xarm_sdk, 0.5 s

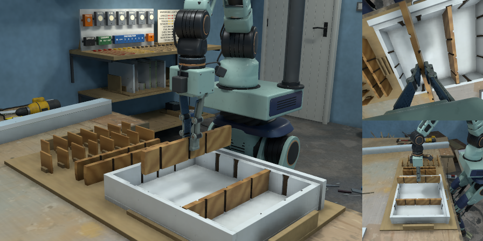R 459 181 940, 0 -1 -100, 2 100 -1, 13. Base. Camera 1201 867 1268, -69 -67 -26, -70 72 1
arm.set_servo_cartesian([458.8, 181.2, 939.8, -179.7, -0.1, 179.1])
arm.set_gripper_position(77)
base.move(0.0, 0.0, 0.0)

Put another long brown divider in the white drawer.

arm.set_servo_cartesian([459.4, 208.2, 930.8, -180.2, 0.1, 179.2])
arm.set_gripper_position(2)
base.move(-0.1, 0.0, 0.0)
